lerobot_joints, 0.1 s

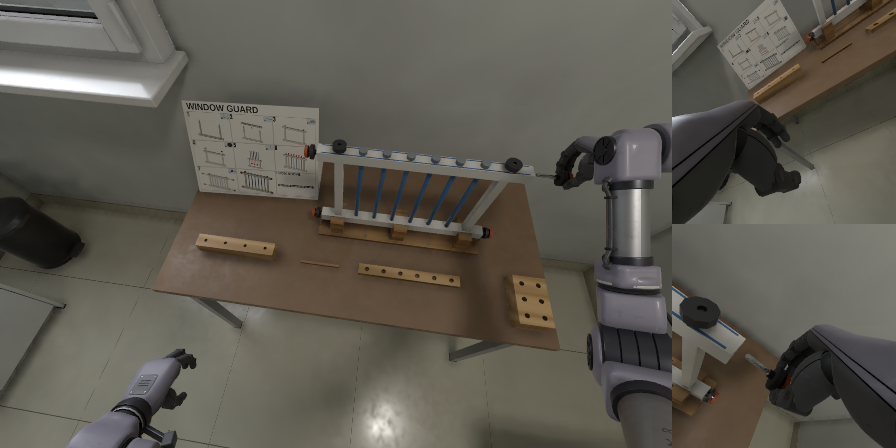R joints 37 39 83 28 -85 8, 590 -566 334, -1 -4 -100, 96 -27 0, 25, tips 15 25 124, 22 67 125, 5 64 125, -12 43 56, -28 40 51. L joints -38 26 135 12 -56 15, 292 318 120, 0 -2 -100, -100 10 -1, 44, tips 15 -17 124, 23 -76 125, 5 -76 125, -11 -40 66, -27 -38 59. Torso joints 477. Base. Head -6 60. Camera 226 -7 854, 50 -6 -87, -11 -99 0
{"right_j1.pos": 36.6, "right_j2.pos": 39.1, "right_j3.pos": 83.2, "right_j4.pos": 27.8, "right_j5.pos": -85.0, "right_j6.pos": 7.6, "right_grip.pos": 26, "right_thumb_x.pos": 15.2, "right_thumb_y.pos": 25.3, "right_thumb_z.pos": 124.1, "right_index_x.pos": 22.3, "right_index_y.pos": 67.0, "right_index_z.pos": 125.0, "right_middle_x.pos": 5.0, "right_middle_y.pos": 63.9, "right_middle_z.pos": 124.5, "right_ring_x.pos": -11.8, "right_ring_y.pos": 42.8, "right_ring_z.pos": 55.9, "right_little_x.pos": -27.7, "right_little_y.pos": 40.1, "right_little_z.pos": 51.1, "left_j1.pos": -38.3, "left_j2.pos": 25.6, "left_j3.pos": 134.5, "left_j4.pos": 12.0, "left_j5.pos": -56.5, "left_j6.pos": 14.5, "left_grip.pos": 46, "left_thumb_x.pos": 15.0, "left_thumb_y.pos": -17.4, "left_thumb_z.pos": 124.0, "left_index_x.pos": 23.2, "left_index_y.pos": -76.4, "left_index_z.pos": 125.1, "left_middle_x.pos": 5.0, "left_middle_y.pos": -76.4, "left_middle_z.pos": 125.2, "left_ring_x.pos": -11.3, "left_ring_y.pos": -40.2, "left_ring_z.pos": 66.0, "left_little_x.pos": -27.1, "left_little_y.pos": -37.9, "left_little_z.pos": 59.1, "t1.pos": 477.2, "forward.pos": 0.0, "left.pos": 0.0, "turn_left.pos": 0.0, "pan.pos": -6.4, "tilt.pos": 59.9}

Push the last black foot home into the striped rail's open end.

{"right_j1.pos": 36.5, "right_j2.pos": 39.2, "right_j3.pos": 83.4, "right_j4.pos": 28.5, "right_j5.pos": -85.0, "right_j6.pos": 6.9, "right_grip.pos": 11, "right_thumb_x.pos": 19.4, "right_thumb_y.pos": 52.5, "right_thumb_z.pos": 115.0, "right_index_x.pos": 21.3, "right_index_y.pos": 50.8, "right_index_z.pos": 119.9, "right_middle_x.pos": 5.0, "right_middle_y.pos": 55.2, "right_middle_z.pos": 121.3, "right_ring_x.pos": -11.7, "right_ring_y.pos": 42.9, "right_ring_z.pos": 55.9, "right_little_x.pos": -27.5, "right_little_y.pos": 40.2, "right_little_z.pos": 51.1, "left_j1.pos": -38.3, "left_j2.pos": 25.6, "left_j3.pos": 134.5, "left_j4.pos": 12.0, "left_j5.pos": -56.5, "left_j6.pos": 14.5, "left_grip.pos": 46, "left_thumb_x.pos": 15.1, "left_thumb_y.pos": -17.4, "left_thumb_z.pos": 124.0, "left_index_x.pos": 23.5, "left_index_y.pos": -76.6, "left_index_z.pos": 125.1, "left_middle_x.pos": 5.0, "left_middle_y.pos": -76.4, "left_middle_z.pos": 125.2, "left_ring_x.pos": -11.4, "left_ring_y.pos": -40.2, "left_ring_z.pos": 66.1, "left_little_x.pos": -27.2, "left_little_y.pos": -37.9, "left_little_z.pos": 59.2, "t1.pos": 477.2, "forward.pos": -0.2, "left.pos": 0.1, "turn_left.pos": 0.0, "pan.pos": -6.4, "tilt.pos": 59.9}
